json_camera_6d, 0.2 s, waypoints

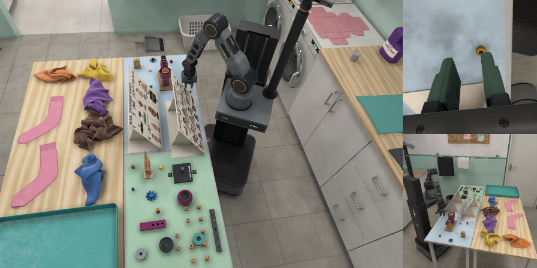R -83 -316 1770, -8 56 83, 99 -7 14, 27. Base. Camera 1347, 7 -56 -83
{"arm": {"position": [-0.083, -0.316, 1.770], "rotation": [-0.139, -0.827, 0.545, 0.987, -0.072, 0.142], "gripper": 0.027}, "base": [0.000, 0.000, 0.000]}

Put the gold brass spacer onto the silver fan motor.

{"arm": {"position": [-0.071, -0.300, 1.788], "rotation": [-0.139, -0.828, 0.543, 0.987, -0.072, 0.142], "gripper": 0.027}, "base": [0.000, 0.000, 0.000]}
